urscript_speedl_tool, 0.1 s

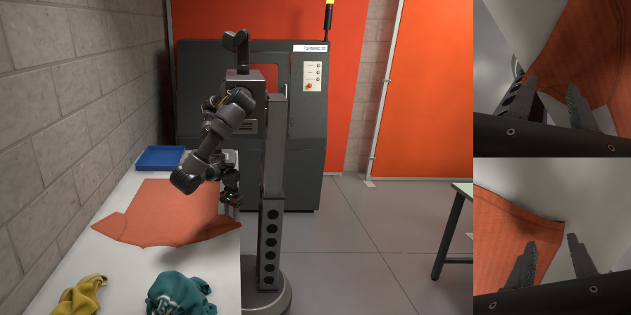R -120 872 1825, 0 100 0, 81 0 59, 40. L -20 872 1332, 0 100 0, -80 0 60, 40. Base. Camera 934, 0 39 92, 100 -1 0

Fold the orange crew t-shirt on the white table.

speedl(in_tool([0.005, 0.006, -0.007, 0.00, 0.00, 0.63]), a=5) # right
rq_move(163) # right
speedl(in_tool([0.008, -0.001, -0.010, 0.01, 0.01, -0.63]), a=5) # left
rq_move(163) # left
set_base([0.000, 0.000, 0.00])
